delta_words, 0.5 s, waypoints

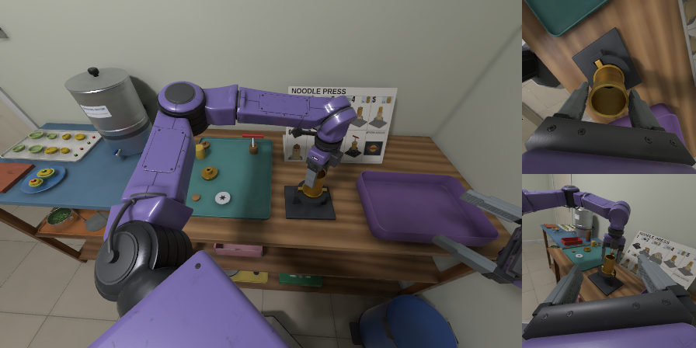R 353 318 180, -69 7 73, 66 -35 66, 94. L 173 461 410, 0 100 0, 69 0 73, 66. Base. Camera 612, 0 74 67, 100 0 0

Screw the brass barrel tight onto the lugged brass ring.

R right 0 L left 1 up 1 ccw 12 B500500500
